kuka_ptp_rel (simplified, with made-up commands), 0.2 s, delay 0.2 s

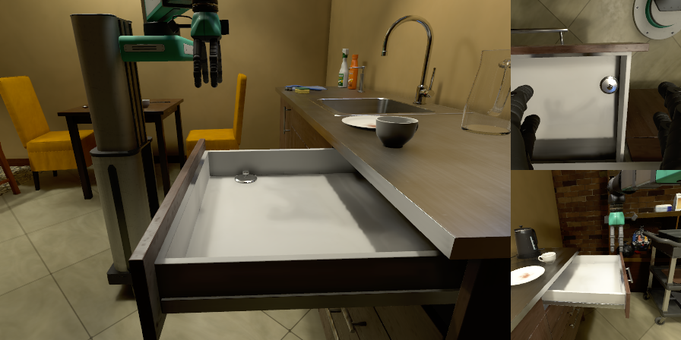R joints 66 63 63 0 -90 -156, 293 -554 290, 0 0 -100, 0 100 0, 126, tips 18 -74 147, 18 74 147, -18 74 147, -18 -74 147. Torso joints 974. Camera 382 -1330 332, 3 94 -35, 100 -3 -1

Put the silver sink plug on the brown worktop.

PTP_REL {A1 -0.22, A2 0.0, A3 -0.1, A4 -0.02, A5 -0.01, A6 2.23}
GRIP(110.3)
SET_thumb({thumb_x 0.0, thumb_y 11.1, thumb_z 0.0})
SET_index({index_x 0.0, index_y -11.1, index_z 0.0})
SET_middle({middle_x 0.0, middle_y -11.1, middle_z 0.0})
SET_ring({ring_x 0.0, ring_y 11.1, ring_z 0.0})
